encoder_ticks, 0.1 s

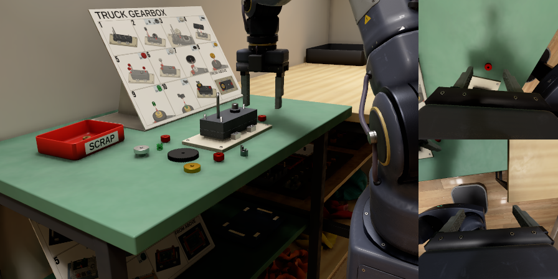R joints -16 -18 -4 108 -21 94 12, 266 -277 217, 0 0 -100, 0 -100 0, 110. L joints -55 58 -30 69 10 70 132, 473 -111 47, 0 0 -100, -98 -18 0, 68. Torso joints 396. Camera -22 703 263, 60 -74 -31, -78 -62 -3
1865,1845,2003,3277,1811,3118,2181,110,1417,2705,1703,2831,2160,2846,3546,68,396

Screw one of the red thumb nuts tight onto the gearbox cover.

1865,1845,2003,3277,1811,3118,2181,110,1423,2720,1706,2844,2164,2817,3542,28,396
